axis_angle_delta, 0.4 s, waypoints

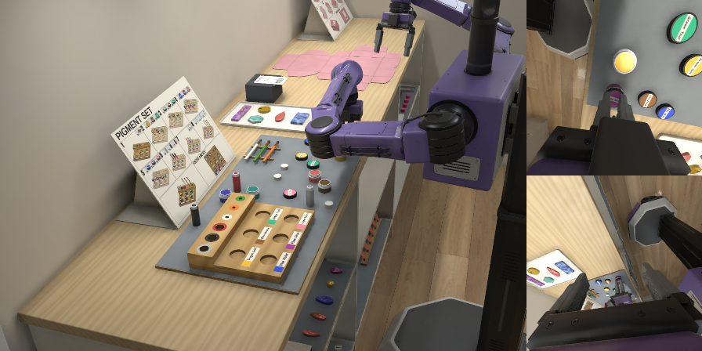R 398 -392 237, 3 39 -92, -100 6 0, 94. L 431 -76 50, 1 -1 -100, 98 21 1, 16. Base. Camera -207 1497 885, 45 -75 -49, -87 -49 -6

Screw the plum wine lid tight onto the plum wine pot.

right position: 0.3 -0.1 -0.1; rotation: 0.26 0.96 0.04 0.2
left position: 0.1 0.0 0.5; rotation: 0.00 0.02 1.00 31.8
base: 0.0 0.0 0.0
